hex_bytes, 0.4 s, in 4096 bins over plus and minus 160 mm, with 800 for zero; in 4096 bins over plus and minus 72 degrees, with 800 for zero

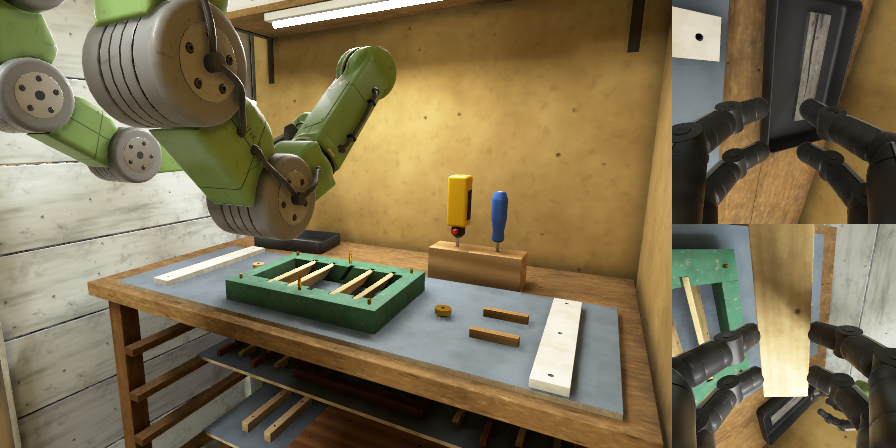R -104 83 818, -60 71 36, -61 -70 36, 31, tips 18 -23 146, 18 24 146, -18 24 146, -18 -23 146. L -158 172 1140, 23 88 42, 30 -48 83, 21, tips 18 18 147, 18 -19 147, -18 -18 147, -18 18 146. Base. Camera 310, 0 20 98, 100 1 0

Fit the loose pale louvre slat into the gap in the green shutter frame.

8007FF7FF800800800DF88008008008008008008008008008008008006AA4FE4CA91A7305B5D36800800800800800800800800800800800800800800800
